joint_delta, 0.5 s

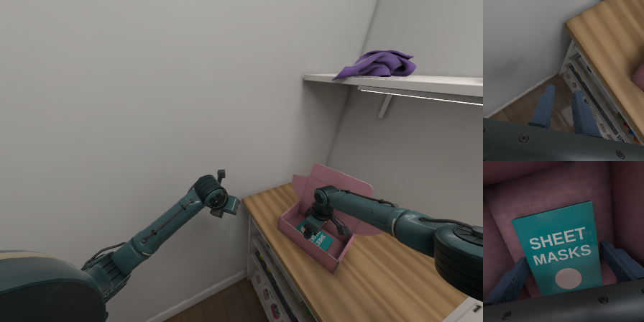R joints 78 10 -109 47 95 -66 158, 579 -108 16, 0 0 -100, -87 50 0, 100. L joints 25 31 -27 115 26 -95 34, 498 213 131, 50 -1 -87, -3 -100 0, 25. Torso joints 500. Base. Head 19 31. Camera 115 29 592, 81 28 -51, 32 -95 0

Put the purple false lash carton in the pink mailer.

R597558504627525442540500 L500500500500499500500500 B500500500
